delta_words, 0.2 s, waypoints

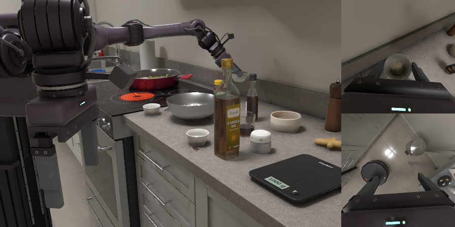R -145 218 431, 0 100 0, -17 0 -99, 110. L 301 284 1525, 69 72 -9, -14 0 -99, 75. Base. Camera 426, -1 29 96, 100 4 0

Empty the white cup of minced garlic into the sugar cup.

R right 0 L left 33 up 12 away 50 ccw 4 close 10 B500500500
